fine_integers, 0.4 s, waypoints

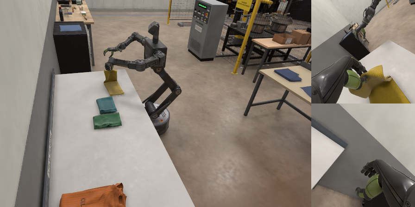R 494 -347 953, 50 -7 -86, 85 -13 50, 47, tips 15 16 124, 21 78 125, 4 78 125, -13 78 122, -27 80 110. L 523 67 970, 1 -21 -98, -4 98 -21, 3, tips 16 -41 123, 22 -60 126, 4 -58 126, -13 -52 122, -28 -54 109. Base. Camera 835 2080 2001, -32 -75 -58, -94 34 8
49438,-34686,95295,20455,17675,4785,4716,1494,1569,12391,2142,7770,12515,386,7800,12528,-1278,7809,12157,-2725,8000,10961,52312,6661,96957,-703,31142,-3252,330,1551,-4059,12287,2235,-5957,12620,355,-5821,12587,-1288,-5236,12204,-2792,-5352,10881,0,0,0

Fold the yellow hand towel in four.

49396,-34710,95363,20412,17699,4854,4752,1503,1544,12391,2135,7703,12517,391,7717,12523,-1272,7745,12161,-2702,7838,10958,52040,11642,97437,-832,30898,-5098,0,1746,-5900,11494,2003,-4633,12092,421,-5096,12246,-1279,-5245,12157,-2786,-5335,10880,12,-4,1
